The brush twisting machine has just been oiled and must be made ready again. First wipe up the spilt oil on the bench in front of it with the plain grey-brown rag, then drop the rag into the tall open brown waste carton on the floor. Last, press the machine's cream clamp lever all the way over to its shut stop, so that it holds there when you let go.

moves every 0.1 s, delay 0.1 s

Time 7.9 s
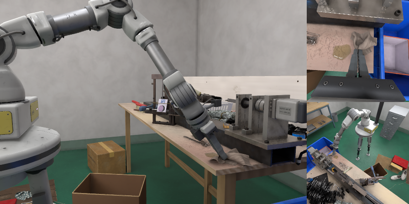C507 R556565429555582517530500404003e471447437

R490501541
R486502543
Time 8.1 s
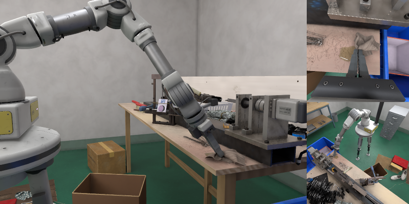C507 R555565436555582517530499405003e470447440

R483502540
R485502526
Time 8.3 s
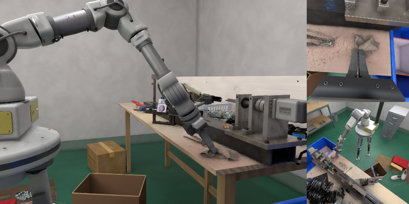C507 R552565445555582517530499405003e466446445

R488502508
R495502488
